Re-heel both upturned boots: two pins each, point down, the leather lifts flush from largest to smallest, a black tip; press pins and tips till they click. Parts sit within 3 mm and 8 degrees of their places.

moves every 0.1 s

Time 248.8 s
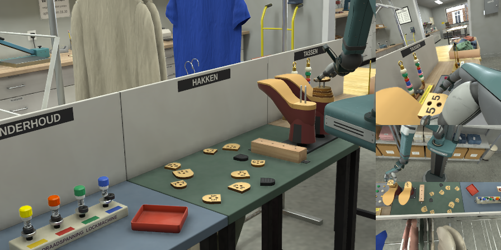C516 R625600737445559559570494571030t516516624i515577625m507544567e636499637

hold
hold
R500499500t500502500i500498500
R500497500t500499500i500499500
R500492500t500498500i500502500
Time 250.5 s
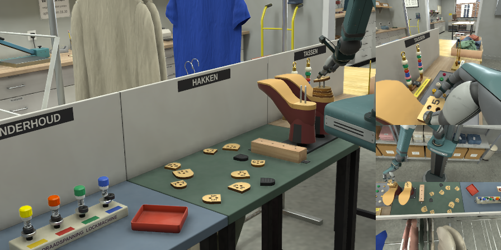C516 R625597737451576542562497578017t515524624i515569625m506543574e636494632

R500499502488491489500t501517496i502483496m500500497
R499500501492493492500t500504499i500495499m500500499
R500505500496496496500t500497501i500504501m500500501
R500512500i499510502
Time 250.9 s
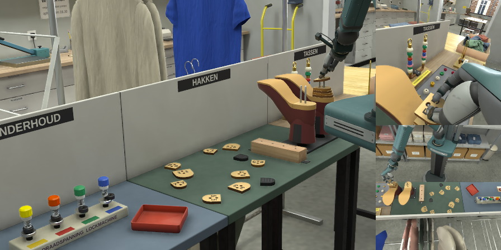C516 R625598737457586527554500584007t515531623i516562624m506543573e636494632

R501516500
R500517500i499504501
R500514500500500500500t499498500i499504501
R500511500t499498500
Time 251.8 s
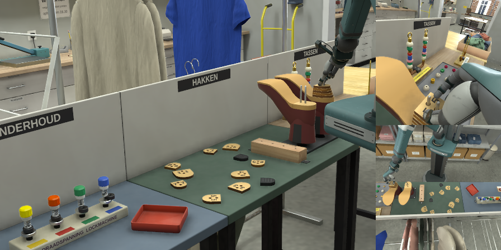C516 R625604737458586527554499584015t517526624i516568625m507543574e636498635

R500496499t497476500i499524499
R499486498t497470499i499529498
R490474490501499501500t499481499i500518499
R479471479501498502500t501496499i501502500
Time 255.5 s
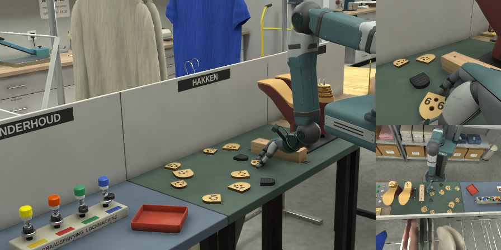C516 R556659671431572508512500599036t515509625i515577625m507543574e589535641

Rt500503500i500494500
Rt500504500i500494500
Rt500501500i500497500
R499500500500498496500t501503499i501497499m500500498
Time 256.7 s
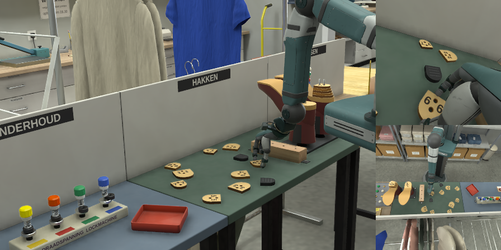C516 R555658671477597492466499594033t515510624i515573625m507543569e590522636

R496499500507477483500
R497500499508477485500
R497500498509476486500
R497500498511476487500
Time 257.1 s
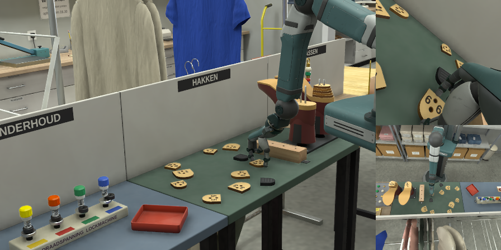C516 R555658671501600501435500576033t515510624i515573625m507543569e589520634

R498500497512476488500
R499501496513476489500
R499501497514476490500
R499502497516477490500
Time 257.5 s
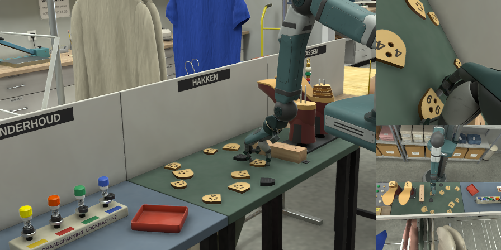C516 R555658671513596525413500549033t515510624i515573625m507543569e587520633

R500502496517478492500
R501502496519479493500
R500502496520480494500
R501503497519484496500
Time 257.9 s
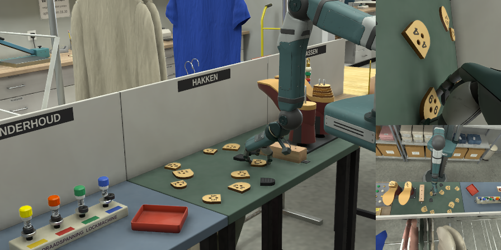C516 R554659670511583554402500520033t515510624i515573625m507543569e584524632

R501503497516488497500
R501502498511492498500
R501501499507496499500t501505500
hold
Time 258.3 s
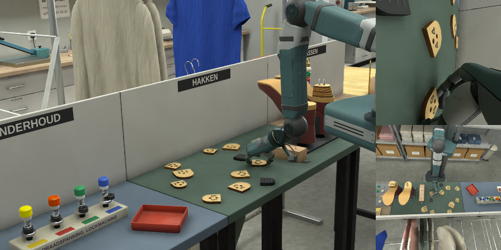C516 R555659670506574567400500509033t515510624i515573625m507543569e582528633

hold
R500500500500500500500
hold
Rt501504500i500496499
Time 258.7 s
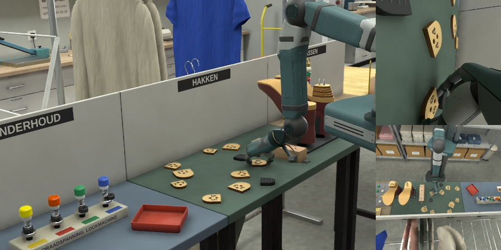C516 R555659670506574567400500509033t515510624i515573625m507543569e582529633

Rt500501500i500499500
R500498501t500499500i500501500
R500493501497502501500t500497500i500503500
R500488501493504501500t500495500i500505500
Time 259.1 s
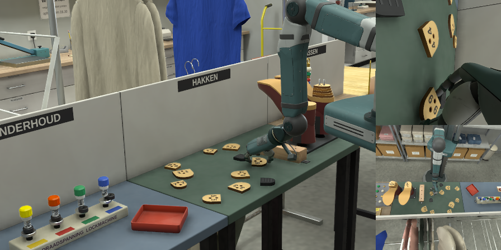C516 R555657670507576564401500511036t515509624i515575625m507543569e583527633

R499490502487509502500t500492500i500513500m500500502
R499495503481515504500t500497500i500511500m500500504
R499498504479519505500t500501500m500500504
R499498505479521507500t500504500i500502500m500500503
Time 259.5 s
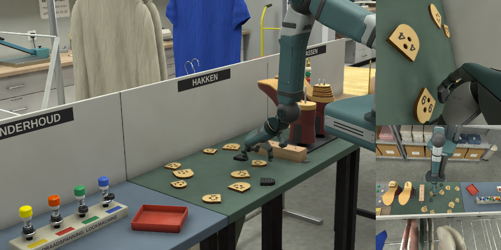C516 R554655670514591539406500534045t515505624i515586625m507543573e586520631

R500498504481522508500
R500498503483523509500m500500501
R500499503484524510500
R501500503485525511500
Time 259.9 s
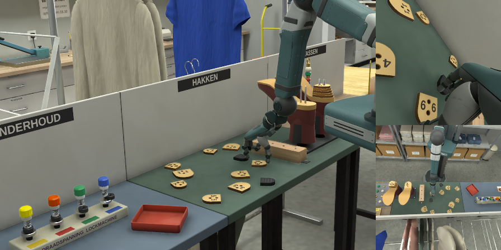C516 R554655671508599510424500565043t515507624i515587626m507543574e589517632

R502500503487525512500
R502500503489525514500
R502500502490525515500
R503500501491524516500
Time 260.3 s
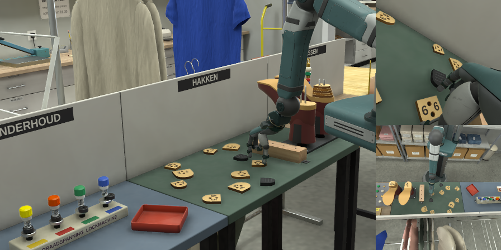C516 R554655671487599494454500589043t515507624i515587626m507543574e590518634

R503501501492524517500
R503501501493523518500
R503501500495522519500
R504501499497521521500
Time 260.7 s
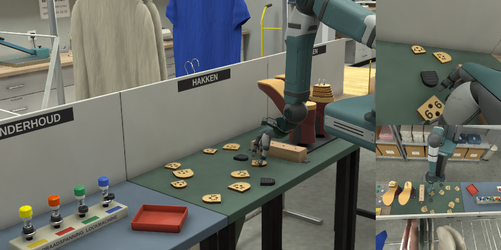C516 R554655671458591494486500599043t515507624i515587626m507543574e591521636

R504502499498519523500
R503503499499518524500
R503503499501516525500
R503503499502513525500
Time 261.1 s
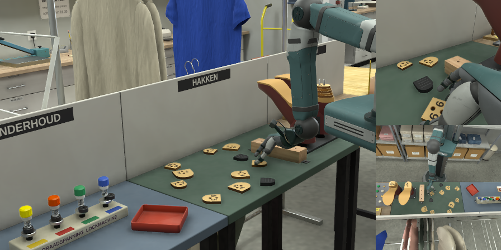C516 R554655671429570509512500599043t515507624i515587626m507543574e589531640

R502503499503510522500
R502502499503507518500
R501501500503504513500
R501501500502502507500
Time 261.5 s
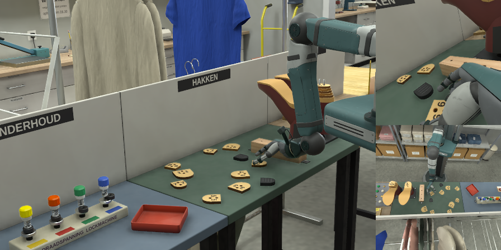C516 R554655671416551518521500598043t515507624i515587626m507543574e587543642

hold
hold
hold
R502505500500501500500t500505500i500496500
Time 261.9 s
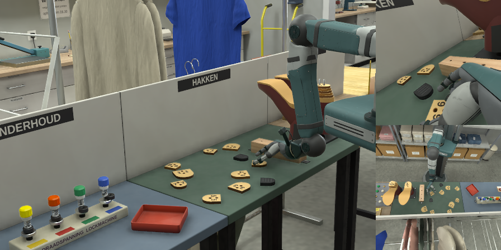C516 R555656671416550519522500598042t515507624i515587626m507543574e587544642

R504509499
R503509499i500496500
R502508499t500504500i500496500
R501505500i500495500
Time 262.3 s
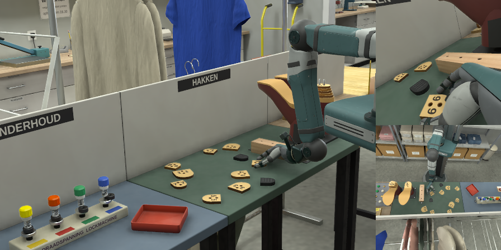C516 R556659671416550519522500597035t515513624i515581626m507543574e587548643

Rt500503500i500495500
Rt499503500i500495500
Rt499504500i500495500
Rt499504500i500494500
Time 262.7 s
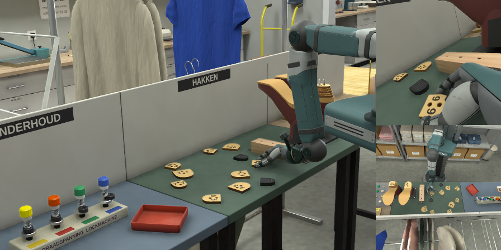C516 R556659671416550519522500597029t516515624i515576626m507543574e587549643

Rt499504500i500494500
Rt499502500i500497500
Rt500505499i501496499m500500498
Rm500500497
Rt499507499i500494499m500500497
Rm500500497
hold
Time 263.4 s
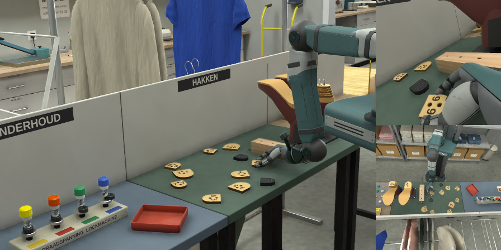C516 R556659671416550519522500597028t516516624i515574626m507543570e587549643

R500500500m500500497
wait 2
R500500500
R500499500
hold
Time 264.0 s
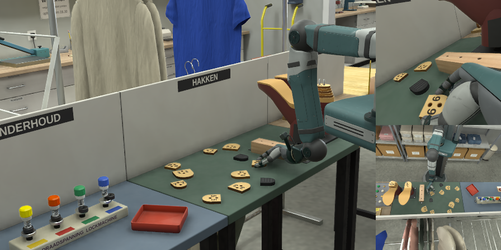C516 R556659671416550519522500597027t515516624i515574626m507543568e587548643

R500497500
R500489501
R501479502t501505500
R508467507500502500500
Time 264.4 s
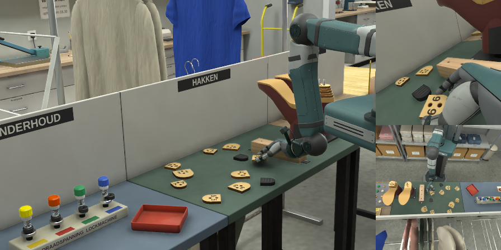C516 R556653671416550520523500597028t515516624i515574626m507543568e588544643

R514457513500505500500
R521453519500507501500
R525453523500508500500
R526454525500508500500
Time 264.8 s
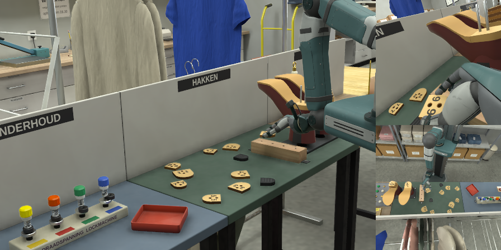C516 R566633680418550528533500594028t515516625i515574626m507543568e597524642

R526453526500508500500
R527453526500508500500
R528453526500508500500
R527454525500508500500
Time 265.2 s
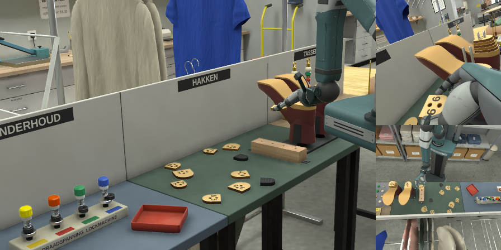C516 R577612692422550538544500590028t515516625i515574626m507543568e610504635

R527454526500508500500
R529455527500508500500
R531459529500508500500
R535471533500509500500
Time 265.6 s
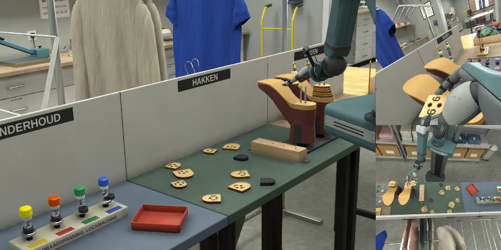C516 R590594704427550547554500584028t515516625i515574626m507543568e622489624

R539483538501510500500
R542493541501510500500
R544498542500510500500
R545500542500510500500
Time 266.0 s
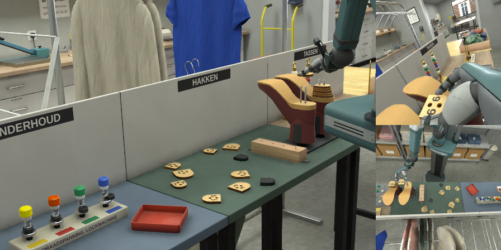C516 R608591722435550557566500575028t515516625i515574626m507543568e629490626

R545501541500509500500
R541505537500508499500
R535509532500507500500
R523513520
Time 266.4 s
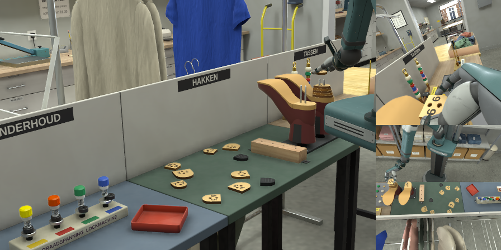C516 R623594737441550564574501568028t515516625i515574626m507543568e635495633

R511515508
R504510501
hold
R501500500500500500500
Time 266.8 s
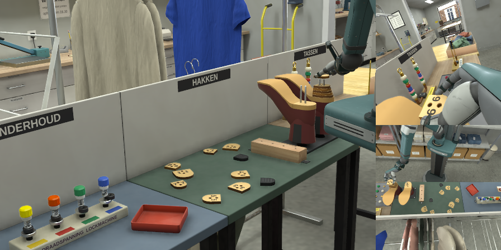C516 R625597737442550564574500567028t515516625i515574626m507543568e636499636

hold
R500500500
R500501500500499498500
R500501500499499496500
R500501501499498495500
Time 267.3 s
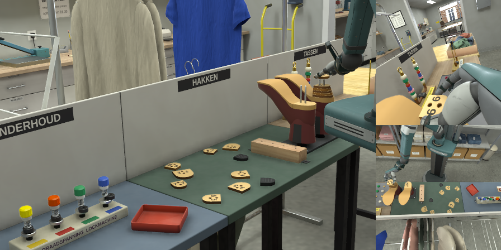C516 R625597738442552563573499568028t515516625i515574626m507543568e636499636

R499501501499497494500
R499504500499498495500
R500505500499499497500
R500507500
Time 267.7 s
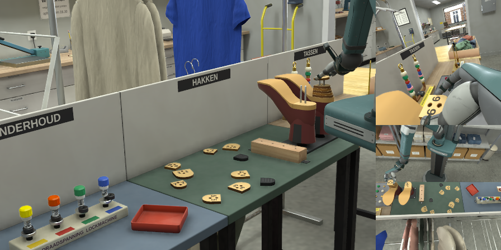C516 R625599738444556561571495570028t515516625i515574626m507543568e636499637

R500507500
hold
hold
hold
Rt500503500i500497500
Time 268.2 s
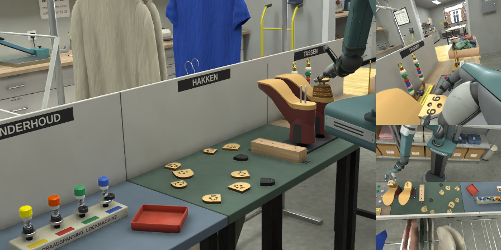C516 R625601738444557561571495570028t516516625i515574626m507543568e636500638

R500498500t500499500i500499500
R500492500t500498500i500502500
R500488500t500496500i500504500
R500491499t500497500
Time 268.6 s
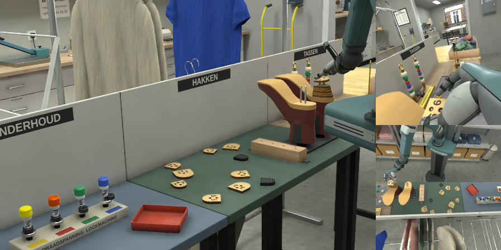C516 R625597737444557561571495570032t515513625i515577626m507543568e636498636

Rt500499500i500504500m500500503
Rm500500505
Rt500501500m500500505
R500499500500500499500t500507500i501493500m500500504
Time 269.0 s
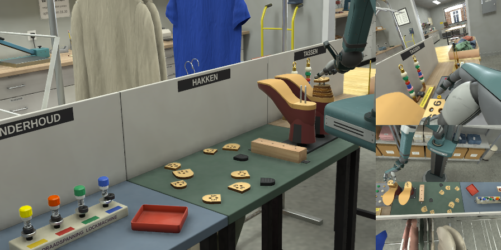C516 R625597737444557560571495570033t515513625i515580626m507543572e636498636

R500499500498499498500t500513500i501487500
R500499501495498496500
R500498501491496492500t500505500
R499498502487493488500t500504500
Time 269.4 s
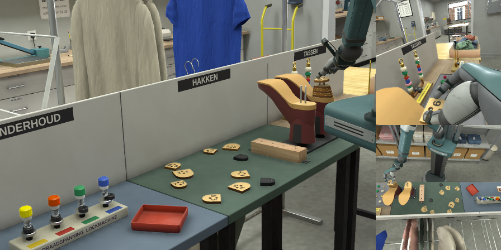C516 R625597738446565554568495573016t515524625i516568626m507543574e636496634

R499498502485491486500t500504499i500494499
R500498502485490486500t500503500i500499500
R500499501488490488500
R500500501492492491500
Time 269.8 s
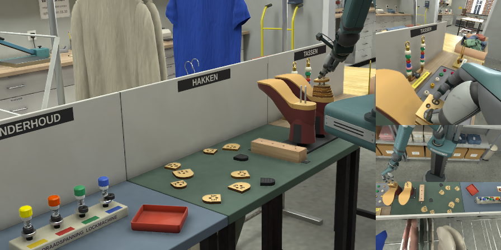C516 R625597737456585530555499583012t515527625i516565626m507543574e636494632

R500507500496496495500
R500514500
R501516500i499501500
R501514500
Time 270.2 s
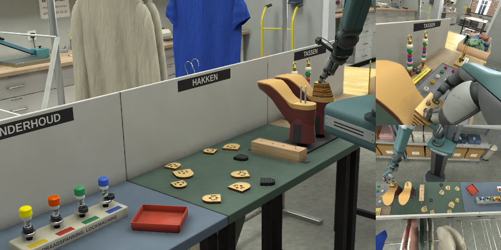C516 R625602737458586527554499584012t517527625i516566625m507543574e636496634

R500509500
R500507499499500500500t497499500i499502500
hold
hold
R500496500t496493499i499507500
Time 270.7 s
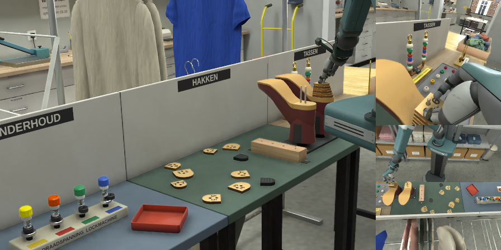C516 R625602737458587527553500584012t517528624i515567625m507543574e636496634

R498485498t496478499i499522499
R485477488501498501500t498476499i500523499
R469477474501495501500t501485500i501514500
R458482466501493501500i501503500
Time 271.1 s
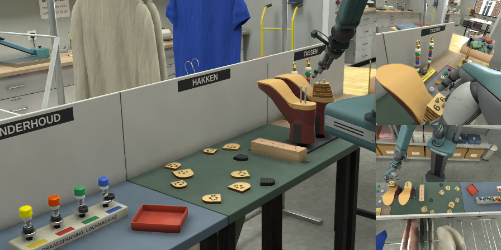C516 R619594732456586526550500586044t514506624i515588625m507543574e634490627

R452489463501492502500t501500501
R450496461500491502500
R449502460500490502500t500501500
R448505460501490502500
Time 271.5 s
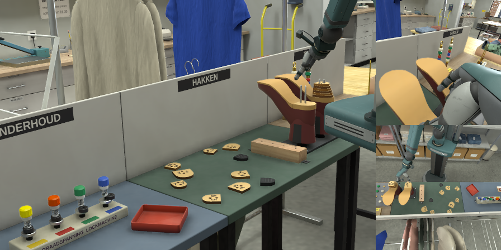C516 R596592713451585520537499593044t515506625i515587625m507543574e628484618

R448506460500490502500
R448509461500489502500
R449514461500489502500
R450520462500489503500
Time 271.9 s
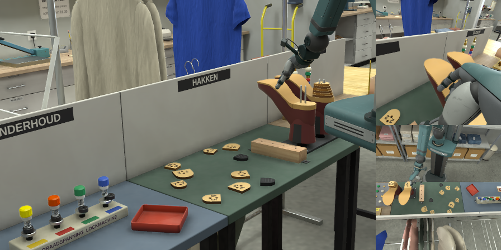C516 R575597696446583513522500598043t515507624i515587625m507543574e621483614

R451525464500489503500
R452528463500489502500
R452528463500489502500
R452528463500489502500
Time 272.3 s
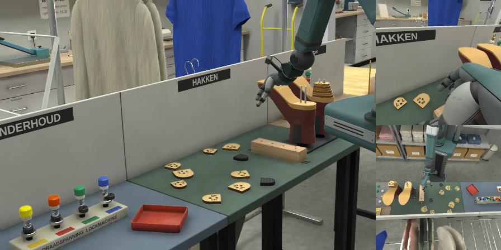C516 R555609681442582504506500600043t515507624i515587625m507543574e610488617

R453528463500489502500
R453528463500489503500
R453528464500489503500
R453528464499489502500
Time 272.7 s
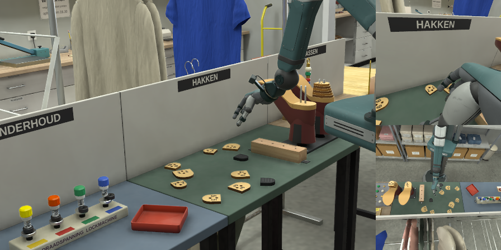C516 R535621666440580494490500599043t515507624i515587625m507543574e596497618

R453528463499489502500
R453528463499489502500
R454527464500490503500
R454527463500490502500
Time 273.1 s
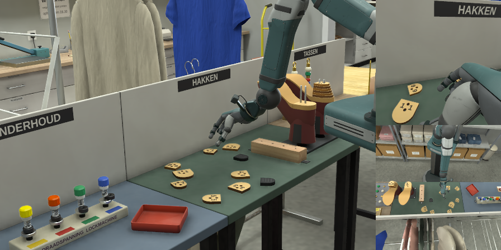C516 R515633650440578484474500597043t515507624i515587625m507543574e581508616

R453528463499490502500
R454527464499490502500
R455528464500490501500
R460529468500492501500
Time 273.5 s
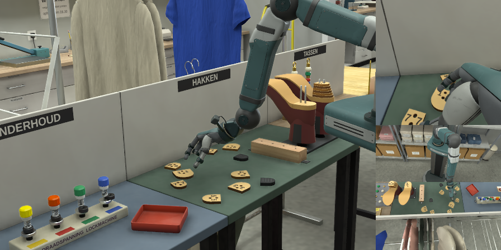C516 R495645634442577475460500592043t515507624i515587625m507543574e568522610

R467529475500494501500
R480525485500496501500
R493519494
R499510499
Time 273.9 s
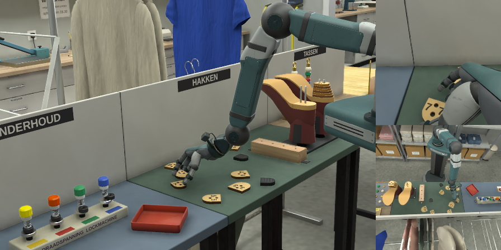C516 R488655629442577472456500590043t515507624i515587625m507543574e562533607

hold
hold
hold
R501505500t500505500i500493500
R501509500
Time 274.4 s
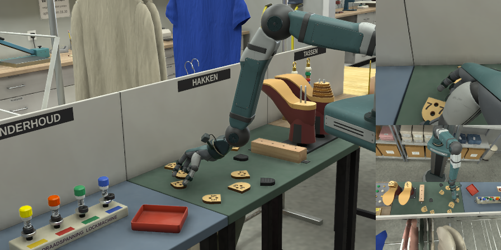C516 R488656629442576472456500590042t515507624i515586625m507543574e562535607

R500510501i500494500
R500508501t500504500i500495500
Ri500495500
R501501500t500503500
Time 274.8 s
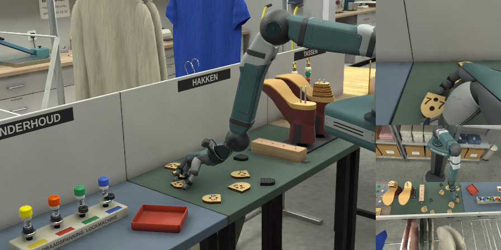C516 R488659629442576472456500590033t515513624i515578625m507543574e561538607

Rt500504500i500496500
Rt500504500i500496500
Rt500505500i500496500
Rt499502500i500499500
Rt499504500i500498500m500500498
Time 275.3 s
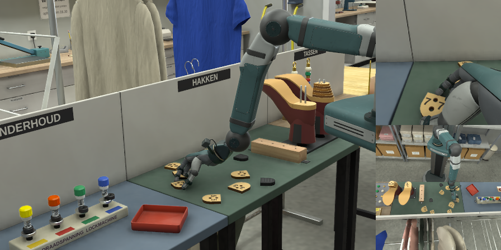C516 R489659629442576472456500590029t516515625i515575625m507543574e561538607

R500500500500500499500t499505500i500496500m500500497
R499499500501498497500m500500497
R498499500504495493500m500500497
R498498500507491489500m500500497
